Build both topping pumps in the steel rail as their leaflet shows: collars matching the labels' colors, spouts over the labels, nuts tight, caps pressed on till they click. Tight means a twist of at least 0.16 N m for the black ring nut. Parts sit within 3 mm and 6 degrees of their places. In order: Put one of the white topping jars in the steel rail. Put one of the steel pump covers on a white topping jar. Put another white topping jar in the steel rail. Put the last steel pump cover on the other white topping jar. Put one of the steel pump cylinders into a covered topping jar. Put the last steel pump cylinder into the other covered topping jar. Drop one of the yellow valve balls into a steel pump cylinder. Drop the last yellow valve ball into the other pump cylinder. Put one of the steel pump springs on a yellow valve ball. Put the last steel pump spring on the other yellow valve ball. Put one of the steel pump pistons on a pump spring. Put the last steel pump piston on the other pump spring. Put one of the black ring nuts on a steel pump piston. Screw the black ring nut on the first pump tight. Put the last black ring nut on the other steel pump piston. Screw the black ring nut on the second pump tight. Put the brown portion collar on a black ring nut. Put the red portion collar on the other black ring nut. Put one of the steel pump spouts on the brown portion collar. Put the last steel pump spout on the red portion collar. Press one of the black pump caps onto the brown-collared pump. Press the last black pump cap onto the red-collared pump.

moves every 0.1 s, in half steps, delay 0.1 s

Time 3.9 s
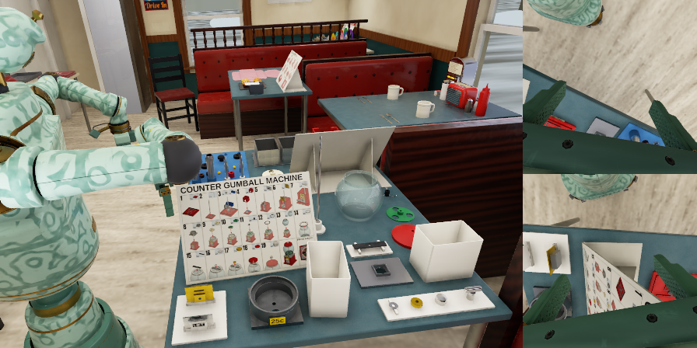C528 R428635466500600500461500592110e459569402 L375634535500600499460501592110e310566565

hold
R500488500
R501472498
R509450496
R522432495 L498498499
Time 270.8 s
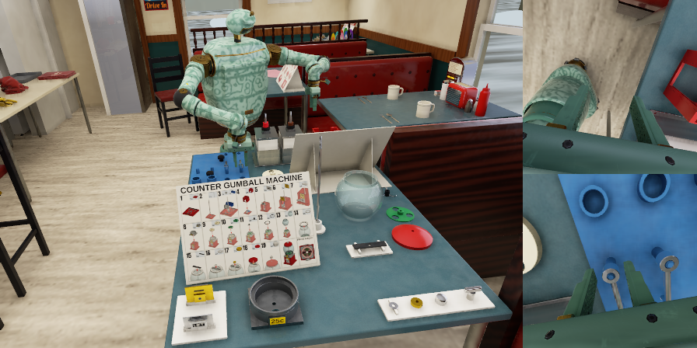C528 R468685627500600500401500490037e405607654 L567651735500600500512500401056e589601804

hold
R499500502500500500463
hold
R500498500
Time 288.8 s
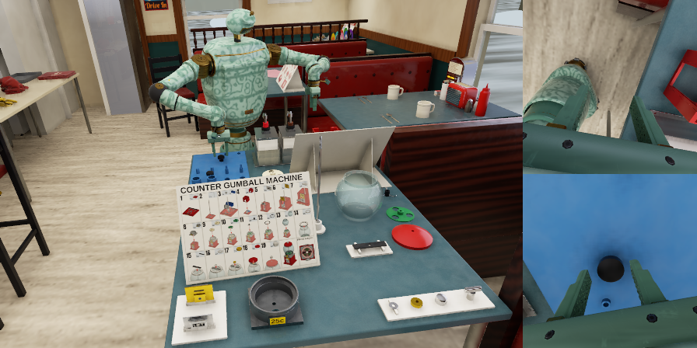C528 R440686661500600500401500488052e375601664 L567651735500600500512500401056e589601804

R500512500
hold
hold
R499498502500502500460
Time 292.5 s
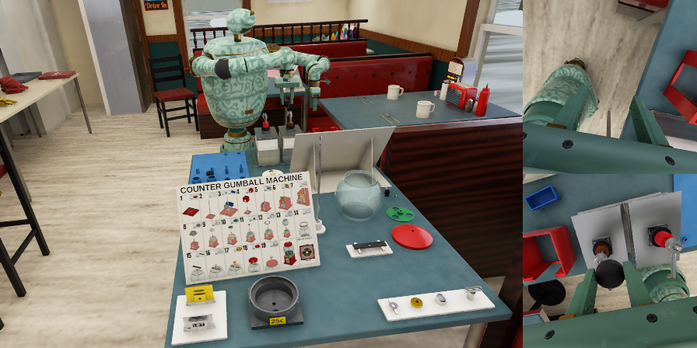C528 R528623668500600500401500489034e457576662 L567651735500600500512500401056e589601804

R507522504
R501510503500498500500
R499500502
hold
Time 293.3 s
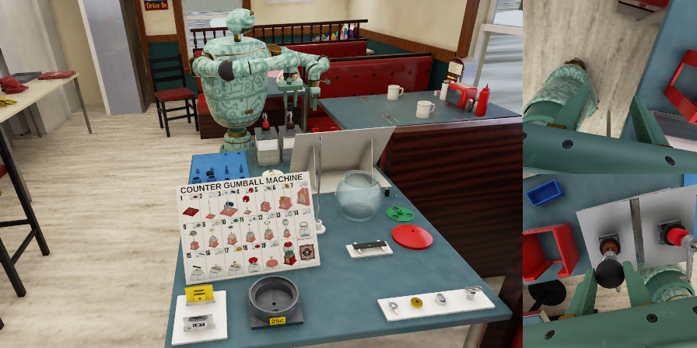C528 R531628670500600500401500488034e459579664 L567651735500600500512500401056e589601804

R498510499
R497510501
R499510502
R499510502
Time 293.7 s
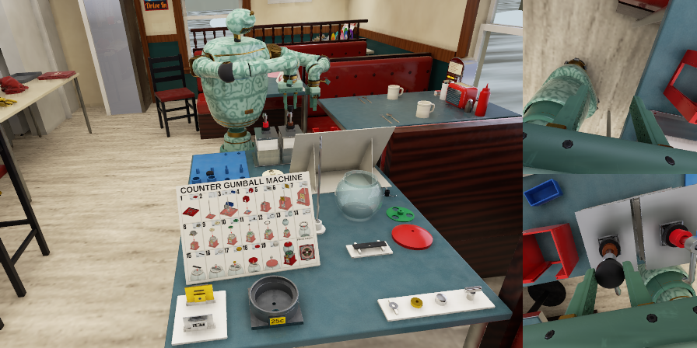C528 R531630670500600500401500488034e459580664 L567651735500600500512500401056e589601804

R500510500
R500510500
R500510500
R499512502
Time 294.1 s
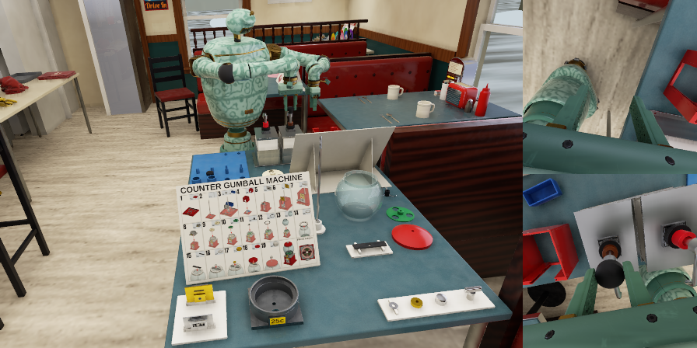C528 R531632670500600500401500488034e459581664 L567651735500600500512500401056e589601804

R499518502
R498522499
R498524499
hold
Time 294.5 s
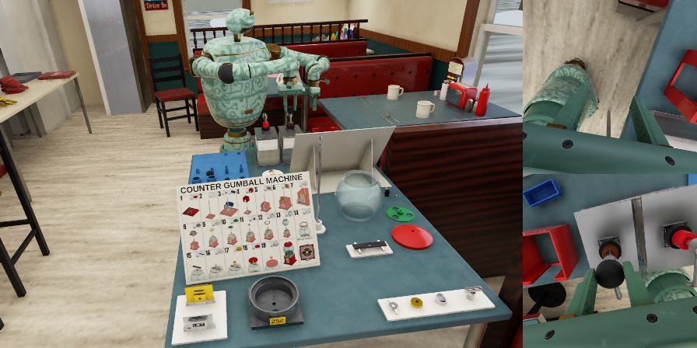C528 R531632670500600499401500488034e459582664 L567651735500600500512500401056e589601804

R501500498500500500500
R500500500
hold
R499500502500500500500
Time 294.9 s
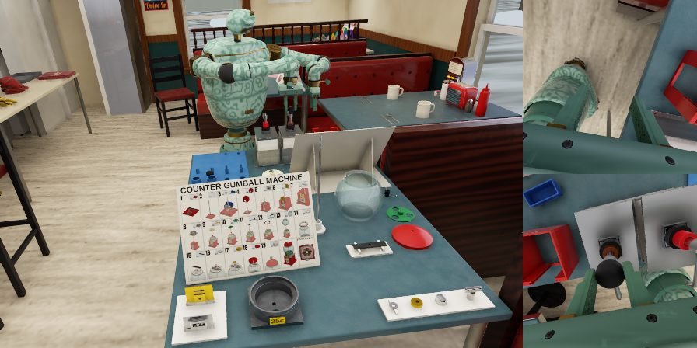C528 R531632669500600499401500488034e459582663 L567651735500600500512500401056e589601804

hold
L500500500
R497502501500500500514
hold
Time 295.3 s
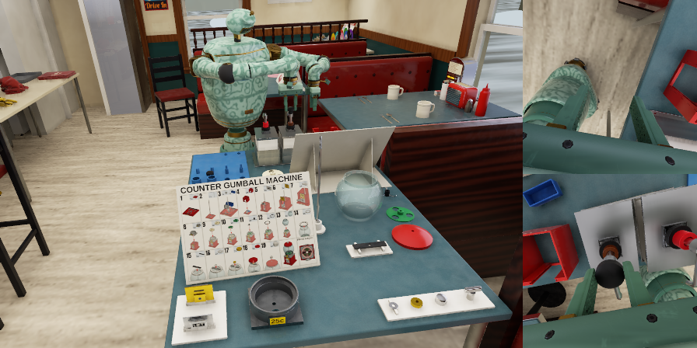C528 R531632669500600499401500488037e459582664 L567651735500600500512500401056e589601804

hold
hold
R499496502
R499484502
R497472501
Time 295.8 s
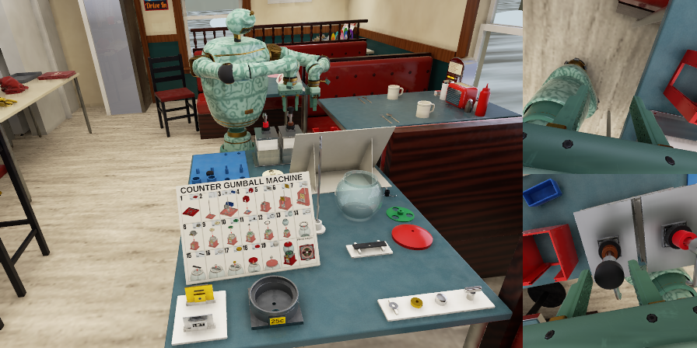C528 R531632670500600499401500488048e459582663 L567651735500600500512500401056e589601804

R492458497
R484454492502500501504
R466466483
R447490472500500500500
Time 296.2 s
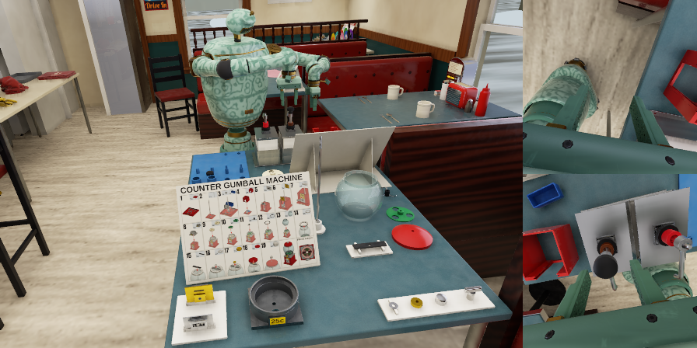C528 R528624668500600500401500488052e458577663 L567651735500600500512500401056e589601804

R426518461
R410542451
R402554449
R399556447
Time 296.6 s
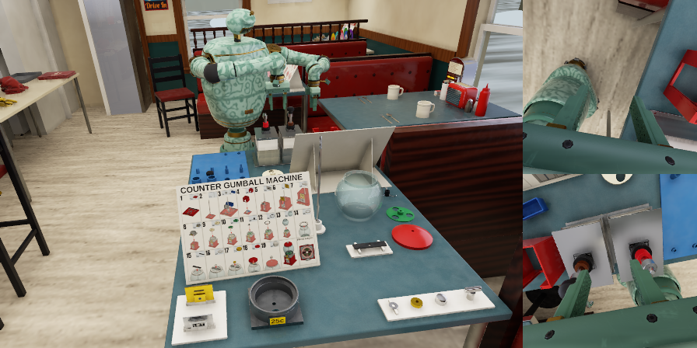C528 R515627661501600500401501488052e443579655 L567651735500600500512500401056e589601804

R399556447
R399556447
R399556447
R399556447
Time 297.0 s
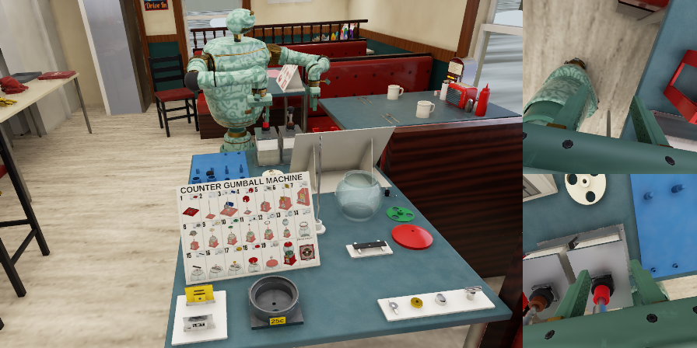C528 R491641649500600500401500488052e422586650 L567651735500600500512500401056e589601804

R402556446
R401556448
R399556447
R399554447
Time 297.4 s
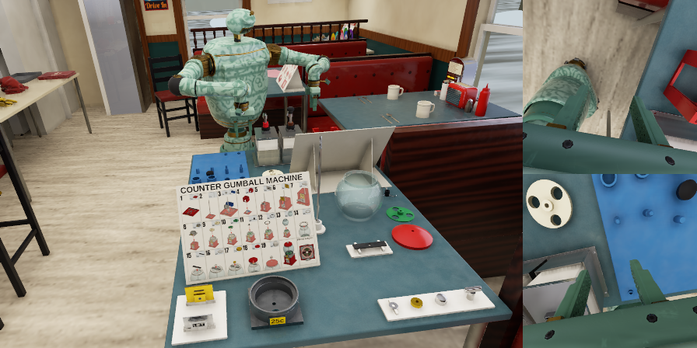C528 R473651639500600500401500488052e402591651 L567651735500600500512500401056e589601804

R402554446
R402554446
R402556446
R403556447498502499500
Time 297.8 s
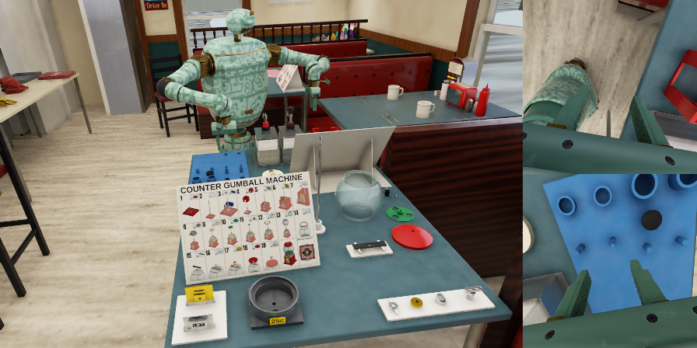C528 R449664626500600500401500488052e387594656 L567651735500600500512500401056e589601804

R412556452
R427556462
R455552477
R480542490500500500500
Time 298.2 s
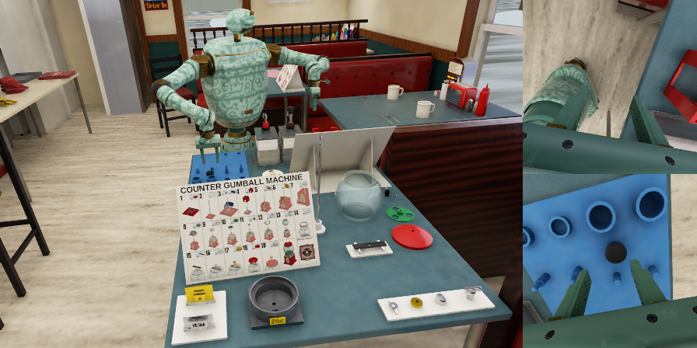C528 R433675618500600500401500489052e380596660 L567651735500600500512500401056e589601804

R495524497
R500508500
hold
hold
R500514500
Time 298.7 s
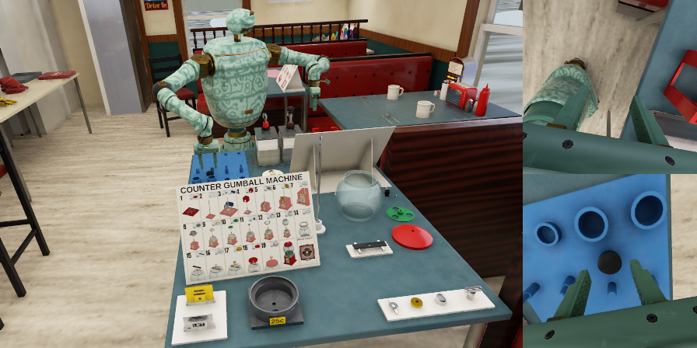C528 R431681617500600500401500489052e380599660 L567651735500600500512500401056e589601804

R500528500
R501532503
R502526501
R500522500
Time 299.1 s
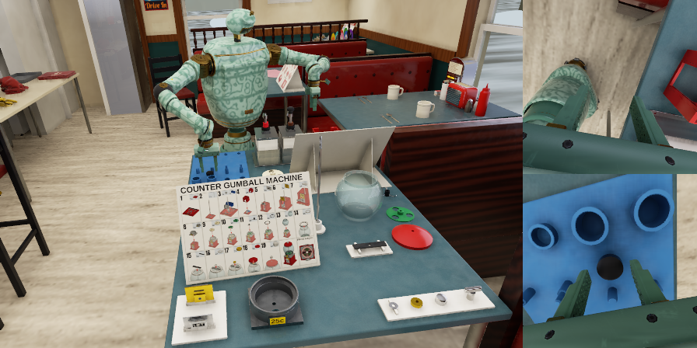C528 R431685617500600500401500489052e381601660 L567651735500600500512500401056e589601804

R500520500
hold
hold
hold
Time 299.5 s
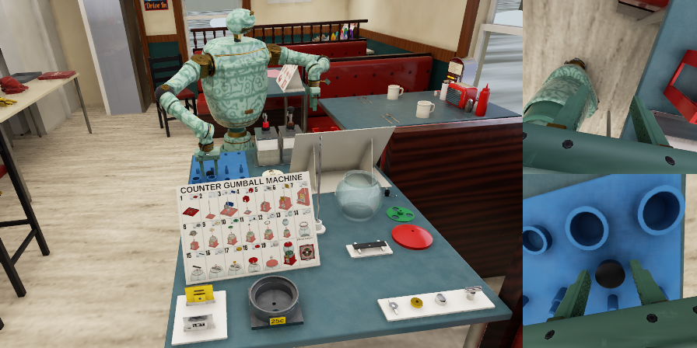C528 R431690617500600500401500489052e383603659 L567651735500600500512500401056e589601804

R499500502498500499460
R500500500500500500460
R500500500500500500460
R500498500500500500490
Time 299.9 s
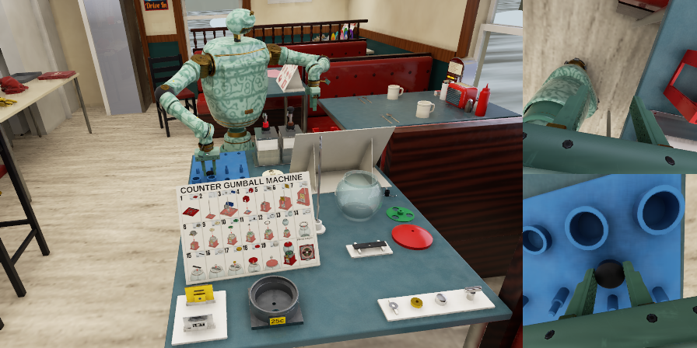C528 R431689617500600500401500489035e383603660 L567651735500600500512500401056e589601804

R499498502500500500490
R499498502500500500490
hold
R500500500
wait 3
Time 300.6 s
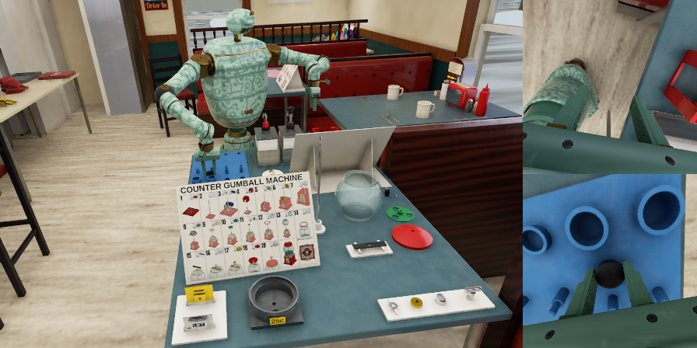C528 R431690617500600500401500489035e383603660 L567651735500600500512500401056e589601804

R500486500
R501472503
R511454509
R525444520
R546434536
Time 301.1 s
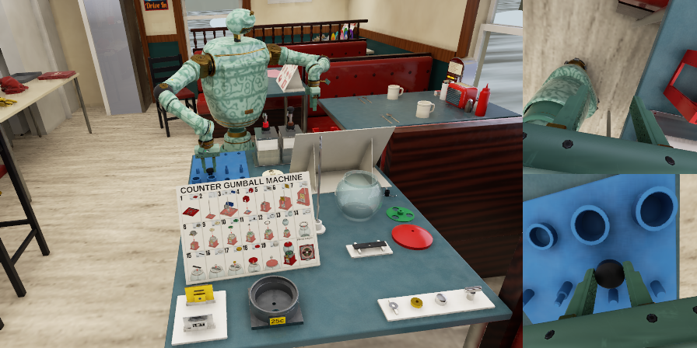C528 R432684617500600500401500489035e381600660 L567651735500600500512500401056e589601804

R566430553
R580426561
R583424563
R583424563
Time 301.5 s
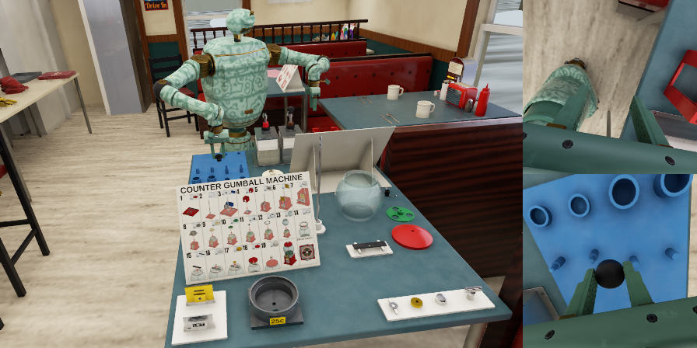C528 R445670627500600499401500489035e382596658 L567651735500600500512500401056e589601804

R582426565502498501500
R580426564
R583424563
R585422565
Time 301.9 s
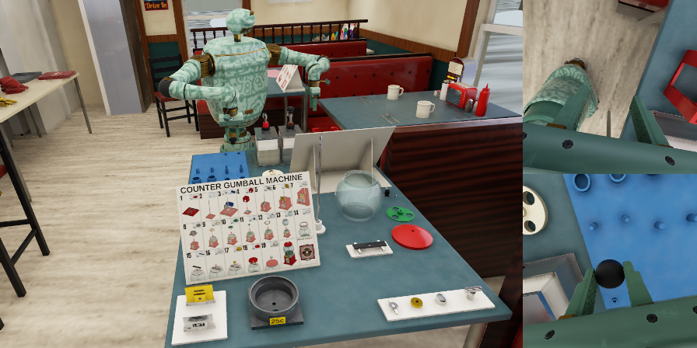C528 R460657638500600499401500488035e392593654 L567651735500600500512500401056e589601804

R585424565e580466481
R583424563
R581426562
R580428561
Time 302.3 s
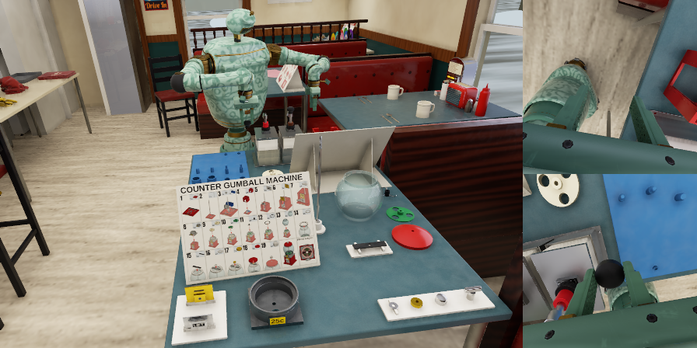C528 R480639652500600499401500488035e408586650 L567651735500600500512500401056e589601804

R572434559
R558452548500500500500
R544472535
R530500521
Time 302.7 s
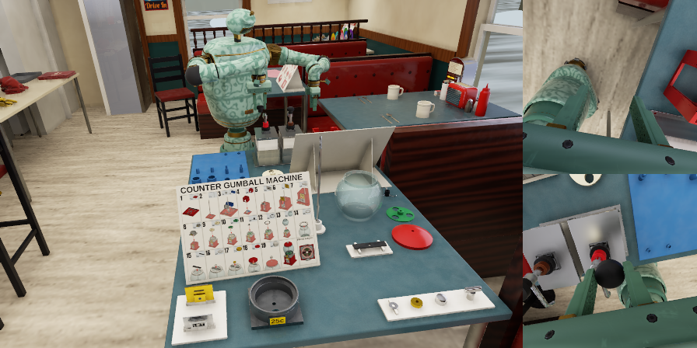C528 R495626664500600500401500488035e425579651 L567651735500600500512500401056e589601804

R514520511
R504520505
hold
hold
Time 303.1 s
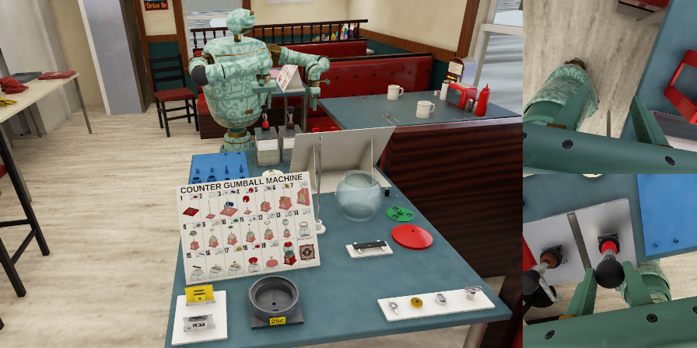C528 R499628667500600500401500489035e429581651 L567651735500600500512500401056e589601804

hold
R500502500
R499506502
R499510502
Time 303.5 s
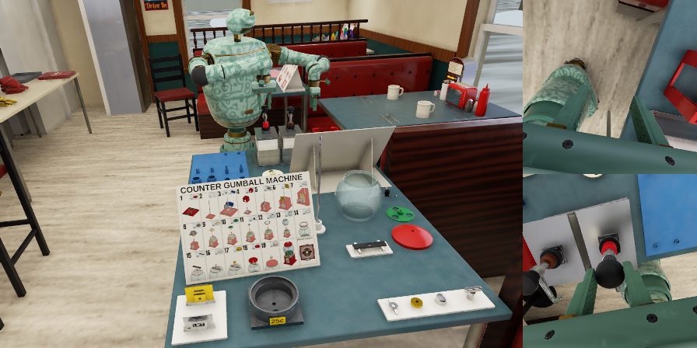C528 R499628667500600500401500488035e429581651 L567651735500600500512500401056e589601804

R499510502
R500510500
R500512500
R499516502
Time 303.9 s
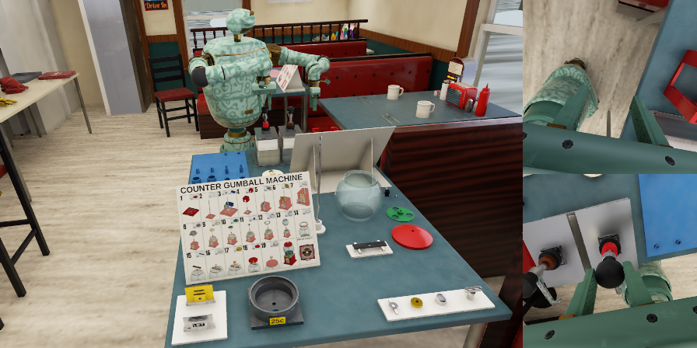C528 R499629667500600499401500488035e429582651 L567651735500600500512500401056e589601804

R499520502
R497526501
R497530501
R498532499
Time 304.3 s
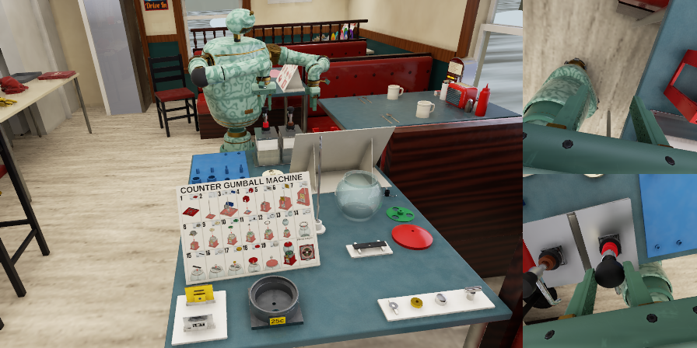C528 R499630667501600499401501488035e429582651 L567651735500600500512500401056e589601804

R501486498500500500500
R500482500
hold
hold
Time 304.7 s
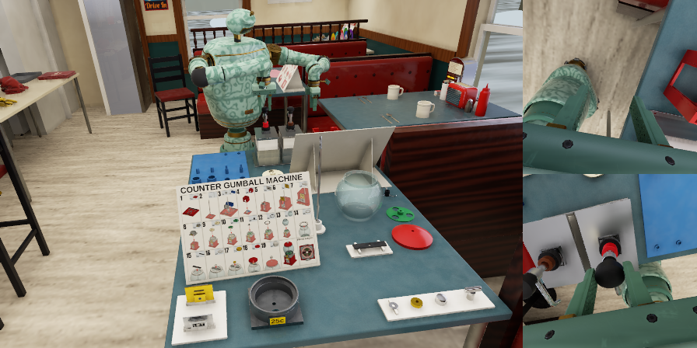C528 R499630667500600499401500488035e429582651 L567651735500600500512500401056e589601804

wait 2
R497490501502500501500
R497482501
R499484502
hold
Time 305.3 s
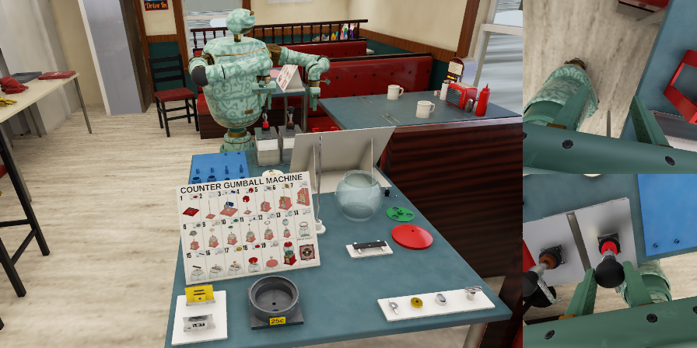C528 R499628667500600500401500488035e429581651 L567651735500600500512500401056e589601804

hold
hold
R498502499
R499506497
R499508497
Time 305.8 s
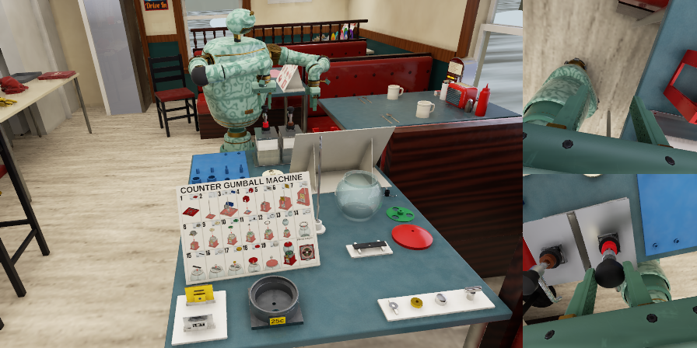C528 R499628667500600500401500488035e430581651 L567651735500600500512500401056e589601804

R498510499
R500510500
R500510500
R499514502
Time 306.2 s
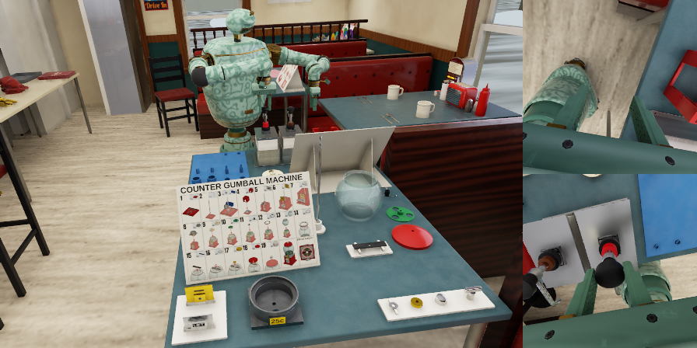C528 R499630666500600500401500488035e429582651 L567651735500600500512500401056e589601804

R499518502500500500500
R498522499
R498528499
R501500498500500500500
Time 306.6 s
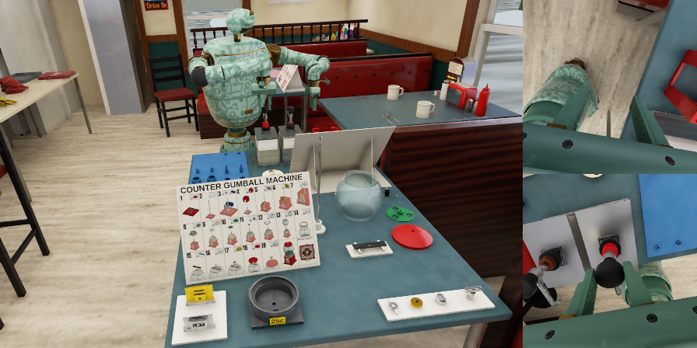C528 R499630666501600499401501488035e429582651 L567651735500600500512500401056e589601804

R500500500
hold
hold
hold
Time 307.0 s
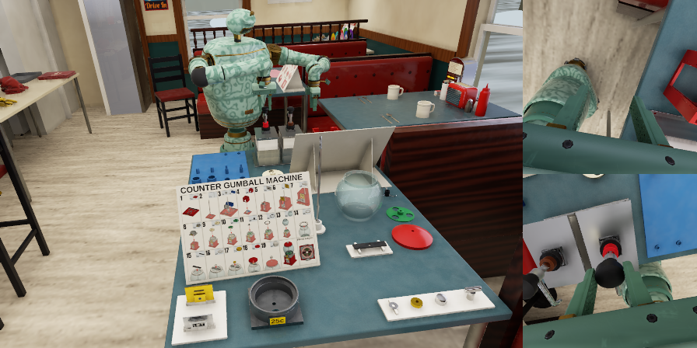C528 R500630666501600499401501488035e429582651 L567651735500600500512500401056e589601804

hold
R497494501502500501500
R497488501
R500488500
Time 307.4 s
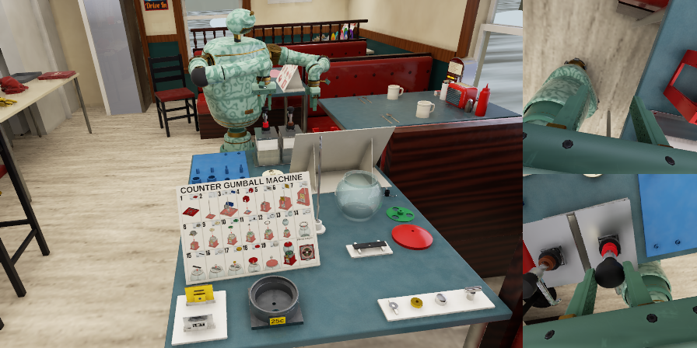C528 R499629667500600500401500488035e429582651 L567651735500600500512500401056e589601804

hold
R499498502
hold
hold
R498502503
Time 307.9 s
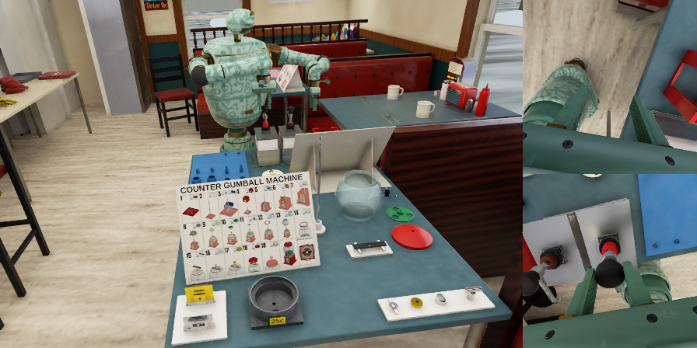C528 R499628667500600500401500488035e429581651 L567651735500600500512500401056e589601804

R500506504
R500508504
R499510502
R499510502
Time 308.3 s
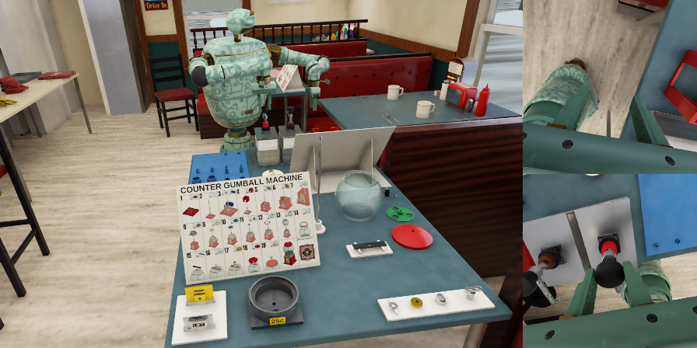C528 R499629667500600500401500488035e429581651 L567651735500600500512500401056e589601804

R500510500
R500510500
R499510502
R499510502
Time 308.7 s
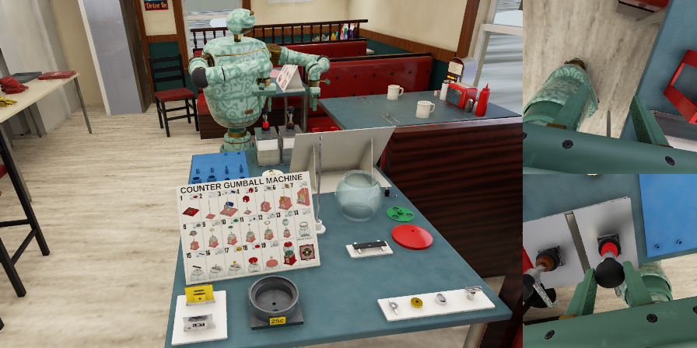C528 R499632667500600500401500488035e429583651 L567651735500600500512500401056e589601804

R497512501
R498516499
R500518500
R500522500
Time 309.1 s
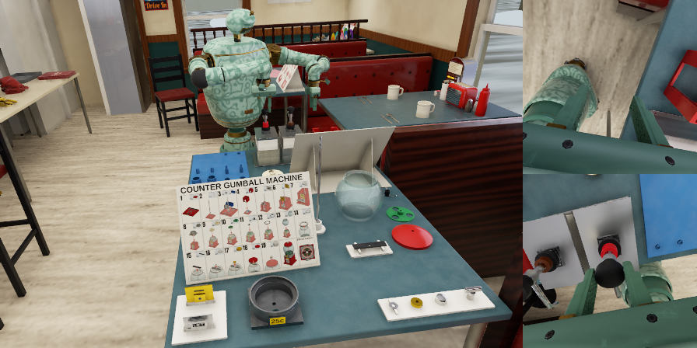C528 R499632667501600500401501488035e429583651 L567651735500600500512500401056e589601804

R498526499
R501500498
R498500499
hold
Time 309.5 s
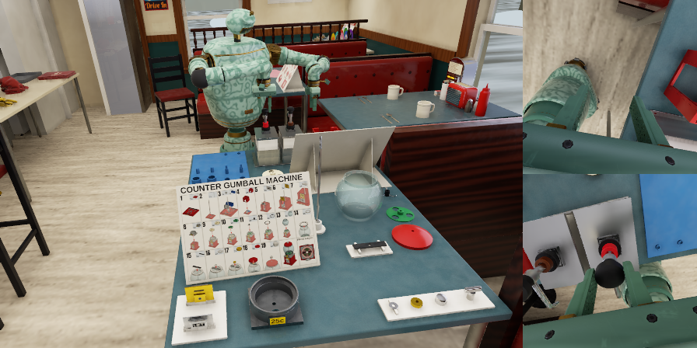C528 R500632667500600500401500488035e429583651 L567651735500600500512500401056e589601804

hold
R499502502
hold
hold
R497500501508500503500
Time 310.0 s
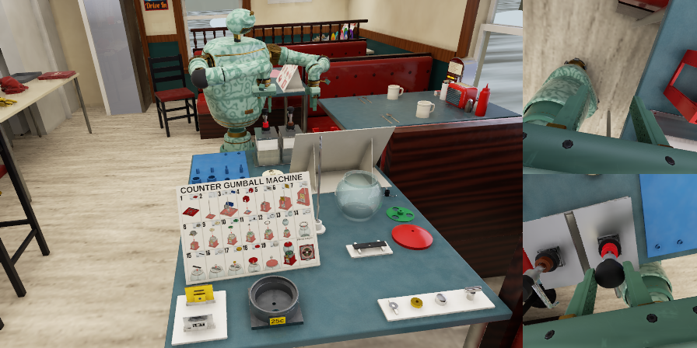C528 R499632667500600500401500488035e429583651 L567651735500600500512500401056e589601804

R498500499518500502500
R498502499520500503500
R498504499513500501500
R500508500
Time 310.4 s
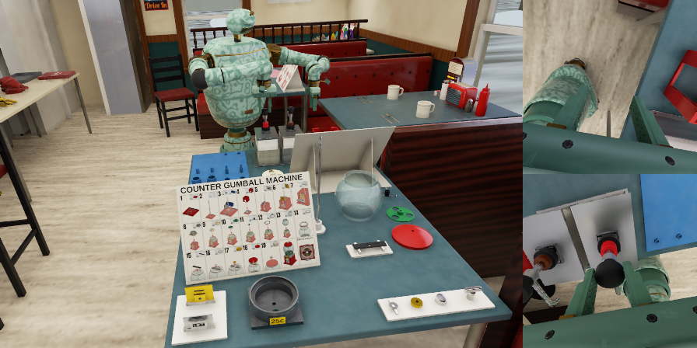C528 R499632667499600508401500488035e429584651 L567651735500600500512500401056e589601804

R500512500
R499516502
R499520502
R497524501
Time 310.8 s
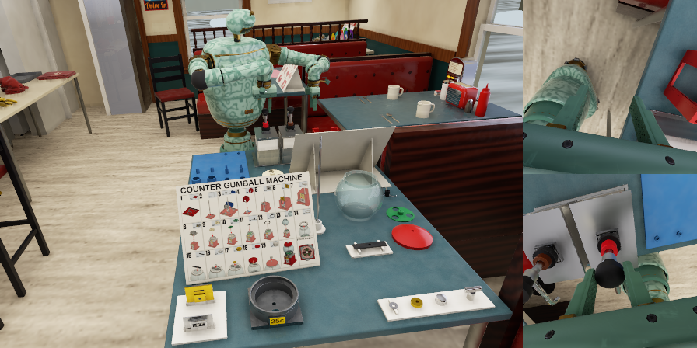C528 R499633667499599512401501488035e429585651 L567651735500600500512500401056e589601804

R498528499
R501500498
R500500500
hold
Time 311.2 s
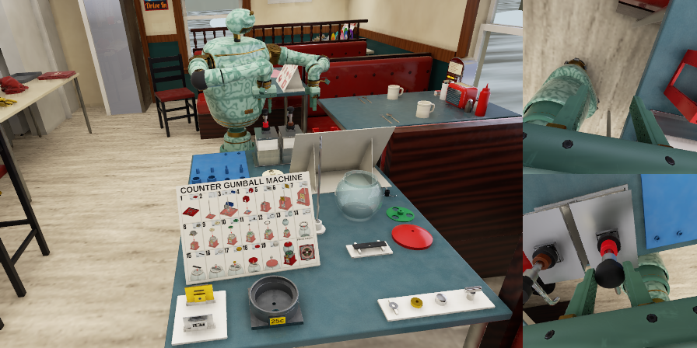C528 R499633667499599512401500488035e429585651 L567651735500600500512500401056e589601804

hold
hold
hold
R498500499500500500513
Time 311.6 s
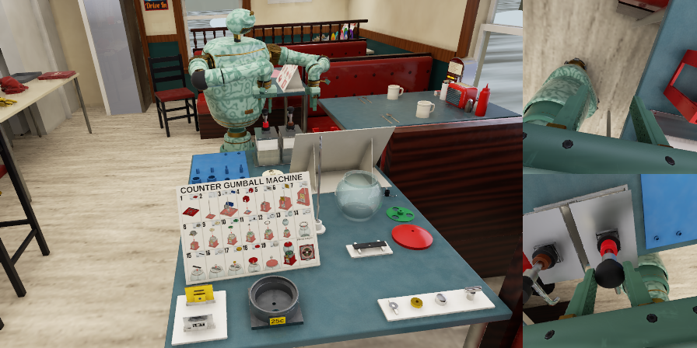C528 R499633667499599512401500488035e429585651 L567651735500600500512500401056e589601804

R497500501
hold
hold
hold
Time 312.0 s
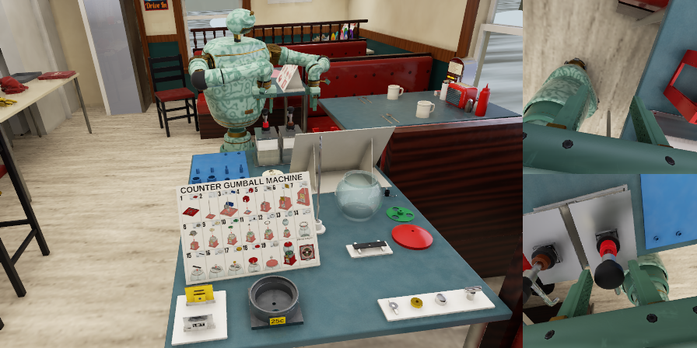C528 R499633667499599512401500488048e429585651 L567651735500600500512500401056e589601804

R499482502
R499458502
R498440511
R497436524496500500500
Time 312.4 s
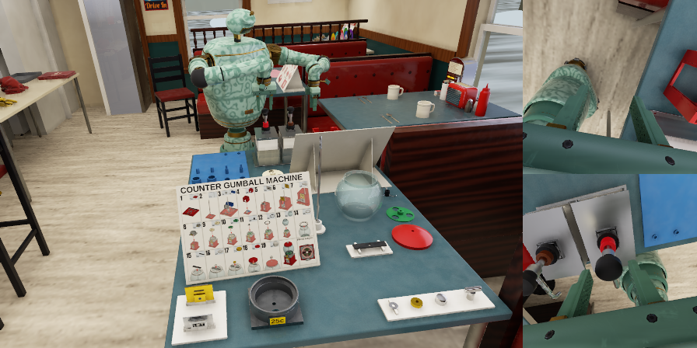C528 R499627667499599512401500488048e429583651 L567651735500600500512500401056e589601804

R495442546490500501500
R490456569486500500500
R489468571485500498500
R491478556489500498500
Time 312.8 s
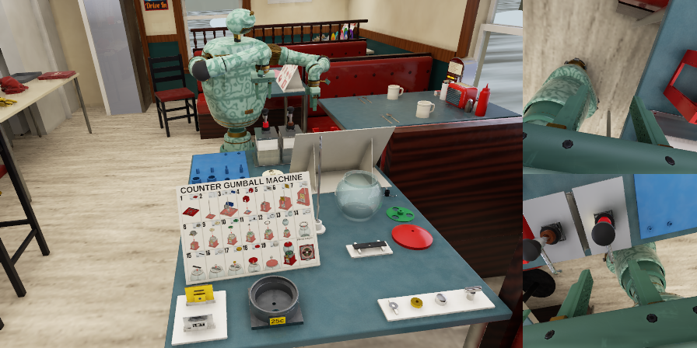C528 R498616678499600504401500488048e431575652 L567651735500600500512500401056e589601804

R495488530494500499500
R499496513
hold
hold
